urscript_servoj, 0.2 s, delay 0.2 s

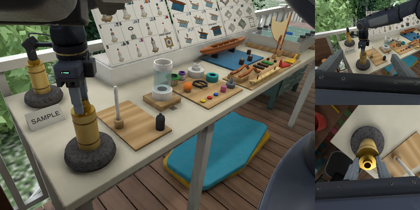R joints -28 66 -23 56 2 65 160, 608 -31 171, 0 0 -100, 59 -81 0, 36. L joints 21 -24 -4 136 68 56 63, 352 181 444, 69 -67 -27, -71 -71 -4, 110. Torso joints 579. Camera 198 246 456, 47 -71 -53, -83 -56 2
servoj([-0.4859, 1.1576, -0.3962, 0.9861, 0.0314, 1.1304, 2.7987]) # right
rq_move(171) # right
servoj([0.3642, -0.4129, -0.0688, 2.3762, 1.1804, 0.9708, 1.0929]) # left
rq_move(0) # left
set_torso([0.579])

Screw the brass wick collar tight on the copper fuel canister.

servoj([-0.4911, 1.1613, -0.4068, 0.9822, 0.0421, 1.1341, 2.8443]) # right
rq_move(193) # right
servoj([0.3641, -0.4119, -0.0689, 2.3759, 1.1808, 0.9706, 1.0924]) # left
